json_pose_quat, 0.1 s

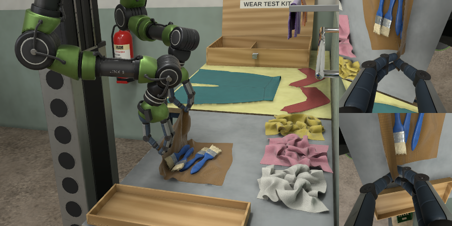R 227 -144 897, 17 0 -99, 99 0 17, 0, tips 0 -6 146, 12 5 148, -12 1 146. L 225 110 939, 28 0 -96, -96 0 -28, 0, tips 0 5 146, 12 -4 147, -12 -5 148. Base. Camera 628 -1185 1405, -32 89 -34, 95 32 -5
{"right": {"position": [0.227, -0.144, 0.897], "rotation": [0.061, 0.706, 0.703, 0.061], "gripper": 0.000, "thumb": [0.000, -0.006, 0.146], "index": [0.012, 0.005, 0.148], "middle": [-0.012, 0.001, 0.146]}, "left": {"position": [0.225, 0.110, 0.939], "rotation": [0.099, -0.700, 0.701, -0.098], "gripper": 0.000, "thumb": [0.000, 0.005, 0.146], "index": [0.012, -0.004, 0.147], "middle": [-0.012, -0.005, 0.148]}, "base": [0.000, 0.000, 0.000]}

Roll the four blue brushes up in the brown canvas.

{"right": {"position": [0.228, -0.144, 0.897], "thumb": [0.000, 0.017, 0.133], "index": [0.012, -0.016, 0.137], "middle": [-0.012, -0.015, 0.138]}, "left": {"position": [0.226, 0.110, 0.939], "thumb": [0.000, -0.018, 0.132], "index": [0.012, 0.014, 0.137], "middle": [-0.012, 0.015, 0.138]}}
